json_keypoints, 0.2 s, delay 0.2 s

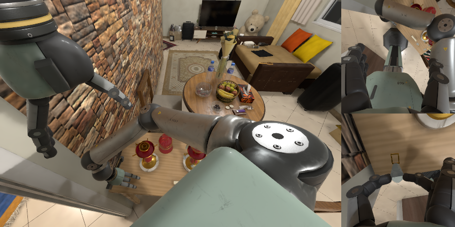R 445 39 84, 7 -9 -99, -75 -66 0, 20, tips 0 -22 129, 23 92 138, 0 16 131, -23 86 141. L 335 -26 671, 0 0 -100, 0 -100 0, 126, tips 0 76 145, 23 -74 147, 0 -74 147, -23 -74 147. Base. Camera 116 -49 861, 52 -42 -74, -63 -78 0
{"right": {"points": [436.3, 49.2, 203.1, 460.1, 51.8, 83.8, 430.0, 25.3, 83.9], "thumb": [0.0, -21.5, 129.2], "index": [23.0, 92.0, 138.0], "middle": [0.0, 16.3, 130.8], "ring": [-23.0, 85.5, 141.5]}, "left": {"points": [335.6, -26.2, 791.1, 335.3, -99.2, 671.0, 335.3, 46.9, 671.1], "thumb": [0.0, 75.7, 144.9], "index": [23.0, -74.0, 146.6], "middle": [0.0, -74.0, 146.6], "ring": [-23.0, -74.0, 146.6]}, "base": [0.0, 0.0, 0.000]}

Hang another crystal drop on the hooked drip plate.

{"right": {"points": [451.5, 28.0, 294.1, 478.0, 9.4, 177.9, 453.3, 3.5, 176.0], "thumb": [0.0, -18.0, 127.7], "index": [23.0, 91.8, 138.4], "middle": [0.0, 11.7, 128.8], "ring": [-23.0, 82.5, 142.5]}, "left": {"points": [335.6, -26.2, 791.0, 335.4, -99.2, 671.0, 335.4, 46.9, 671.1]}, "base": [-0.1, -0.1, 0.000]}
